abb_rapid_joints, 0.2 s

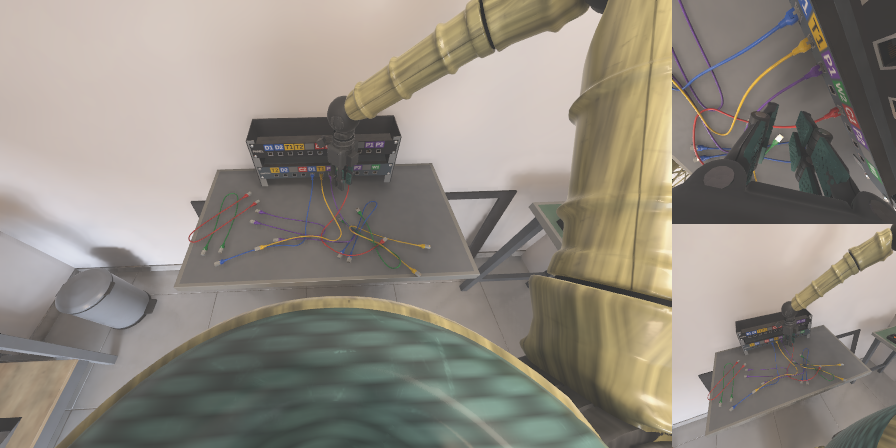R joints 125 18 39 106 -61 -49 18, 711 -52 115, 1 1 -100, 68 -73 1, 27. Torso joints 734. Base. Head -3 54. Camera 124 -5 673, 59 -3 -81, -5 -100 0
MoveAbsJ [125.1,18.5,38.9,106.1,-60.7,-48.7,18.0], vmax, fine, tool0;
g_MoveTo 26.6;
Set_torso [733.9];
Set_base [0.0,0.0,0.0];
Set_head [-2.8,53.9];

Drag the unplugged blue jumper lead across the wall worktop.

MoveAbsJ [123.2,20.5,40.5,104.7,-62.6,-56.6,-2.6], vmax, fine, tool0;
Set_torso [735.5];
